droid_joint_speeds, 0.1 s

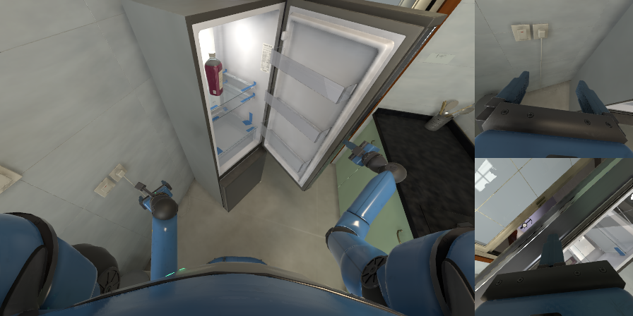R joints 44 23 89 59 -67 -119, 630 -509 359, 94 20 -29, -35 41 -84, 0. L joints 8 -23 135 -34 -69 -141, 395 378 273, 55 61 -57, 74 -67 0, 94. Torso joints 827. Base. Head 2 53. Camera 96 -2 915, 61 2 -79, 3 -100 0

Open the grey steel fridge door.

[0.08, 0.45, -0.86, 0.41, 0.07, -0.52, 1.00, 0.00, 0.00, 0.00, 0.00, 0.00, 0.00, 0.00, 0.000, 0.000, 0.000, 0.00, 0.00, 0.00]
